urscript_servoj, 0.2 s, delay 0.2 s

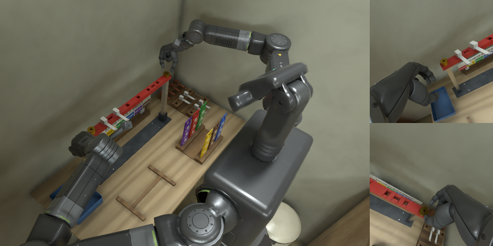R joints 102 64 -102 89 86 -55 30, 545 -360 339, -6 14 -99, 100 0 -6, 18, tips 15 24 124, 15 70 126, 7 43 74, -10 40 66, -21 39 60. L joints 84 54 -86 127 44 -71 83, 459 146 323, 14 -17 -98, -99 -1 -14, 31, tips 15 -23 125, 24 -70 125, 6 -70 125, -10 -40 66, -22 -39 59. Torso joints 372. Base. Camera -45 472 1127, 32 -59 -74, -80 -59 11
servoj([1.7827, 1.1223, -1.7852, 1.5607, 1.5096, -0.9636, 0.5291]) # right
rq_move(208) # right
set_thumb([0.015, 0.024, 0.124]) # right
set_index([0.015, 0.070, 0.126]) # right
set_middle([0.007, 0.043, 0.074]) # right
set_ring([-0.010, 0.040, 0.066]) # right
set_little([-0.021, 0.039, 0.060]) # right
servoj([1.4663, 0.9446, -1.5073, 2.2134, 0.7703, -1.2386, 1.4418]) # left
rq_move(172) # left
set_thumb([0.015, -0.023, 0.125]) # left
set_index([0.024, -0.070, 0.125]) # left
set_middle([0.006, -0.070, 0.125]) # left
set_ring([-0.010, -0.040, 0.066]) # left
set_little([-0.022, -0.039, 0.059]) # left
set_torso([0.372])
set_base([0.000, 0.000, 0.0000])

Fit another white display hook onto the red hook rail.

servoj([1.6546, 1.1924, -1.7970, 1.3819, 1.5963, -0.8170, 0.2342]) # right
rq_move(207) # right
set_thumb([0.015, 0.023, 0.124]) # right
set_middle([0.006, 0.043, 0.074]) # right
set_little([-0.021, 0.039, 0.059]) # right
servoj([1.4591, 0.9438, -1.5117, 2.2107, 0.7602, -1.2339, 1.4444]) # left
set_thumb([0.015, -0.024, 0.125]) # left
set_little([-0.021, -0.039, 0.059]) # left
set_torso([0.375])
